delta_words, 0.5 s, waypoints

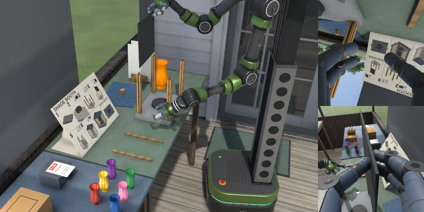R -28 738 2088, -46 26 -85, -88 -4 47, 0, tips 0 -6 145, 12 9 146, -12 8 147. L -3 1153 1716, -62 56 56, -54 21 -81, 38, tips 0 28 145, 12 -27 146, -12 -27 147. Base. Camera 2123, 1 54 84, 100 -1 0

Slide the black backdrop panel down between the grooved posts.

R left 1 down 4 near 4 tipaway 1 ccw 1t500523487i500480489m500479490 L right 0 open 1t500499500i500500500m500499500 B500500500
